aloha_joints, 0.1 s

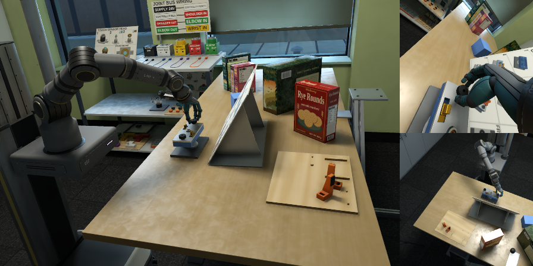R joints 21 51 61 96 -34 30 -25, 483 269 96, 0 -3 -100, 36 93 -3, 30, tips 13 18 104, 20 61 105, 6 61 105. Torso joints 470. Base. Camera 891 -880 586, -29 86 -41, 96 28 -9
[0.370, 0.887, 1.068, 1.678, -0.594, 0.529, -0.438, 0.38, 0.013, 0.018, 0.104, 0.020, 0.061, 0.105, 0.006, 0.061, 0.105, 0.470, 0.000, 0.000, 0.000]

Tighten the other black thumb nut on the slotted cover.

[0.332, 1.244, 1.285, 1.305, -0.589, 1.070, -1.154, 0.38, 0.013, 0.017, 0.104, 0.020, 0.061, 0.105, 0.005, 0.061, 0.105, 0.470, 0.000, 0.000, 0.000]
